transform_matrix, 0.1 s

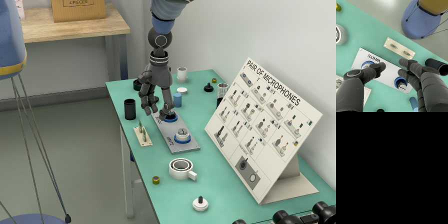R 557 -253 901, -5 1 -100, -34 94 3, 32, tips 0 -28 177, 15 26 178, -15 27 178. Base. Camera 138 -1417 1576, 32 82 -48, 93 -37 0
matrix: -0.939 -0.341 -0.053 0.557 -0.342 0.939 0.015 -0.253 0.045 0.032 -0.999 0.901; gripper: 0.032; thumb: 0.000 -0.028 0.177; index: 0.015 0.026 0.178; middle: -0.015 0.027 0.178
base: 0.000 0.000 0.000

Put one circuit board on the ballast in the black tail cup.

matrix: -0.746 -0.661 -0.081 0.532 -0.663 0.748 0.013 -0.227 0.052 0.063 -0.997 0.896
